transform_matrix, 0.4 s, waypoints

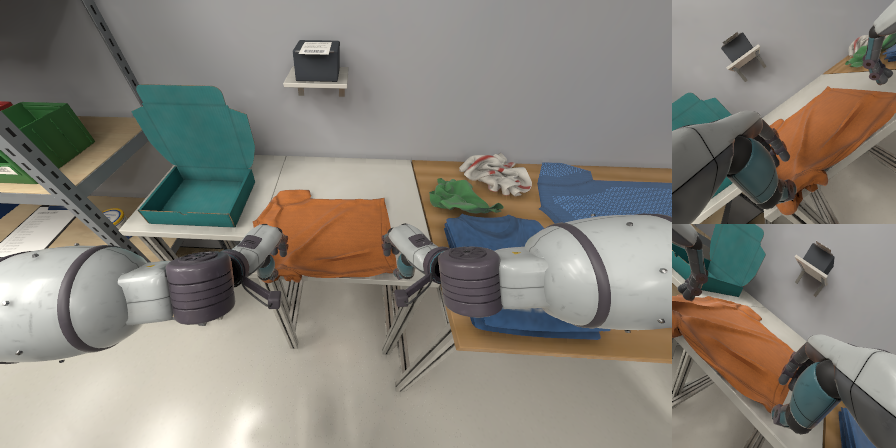R 560 -145 65, 24 4 -97, 95 22 24, 35, tips 21 31 153, 30 86 154, 6 86 154. L 552 145 74, 25 -3 -97, -95 16 -25, 33, tips 21 -32 153, 30 -84 155, 6 -85 155. Base. Head 0 48. Camera 216 0 584, 67 0 -74, 0 -100 0
right matrix: -0.222 0.946 0.236 0.560 0.975 0.220 0.039 -0.145 -0.015 0.239 -0.971 0.065; gripper: 0.035; thumb: 0.021 0.031 0.153; index: 0.030 0.086 0.154; middle: 0.006 0.086 0.154
left matrix: -0.162 -0.954 0.250 0.552 -0.987 0.160 -0.031 0.145 -0.010 -0.252 -0.968 0.074; gripper: 0.033; thumb: 0.021 -0.032 0.153; index: 0.030 -0.084 0.155; middle: 0.006 -0.085 0.155
base: 0.000 0.000 0.000
head: 0.000 0.839

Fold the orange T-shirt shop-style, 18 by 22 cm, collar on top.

right matrix: -0.417 0.888 0.193 0.560 0.909 0.406 0.096 -0.158 0.006 0.216 -0.976 0.077; gripper: 0.042; thumb: 0.021 0.027 0.153; index: 0.030 0.090 0.154; middle: 0.006 0.090 0.154
left matrix: -0.305 -0.932 0.197 0.552 -0.952 0.300 -0.058 0.149 -0.005 -0.206 -0.979 0.091; gripper: 0.042; thumb: 0.021 -0.027 0.153; index: 0.030 -0.089 0.155; middle: 0.006 -0.089 0.155
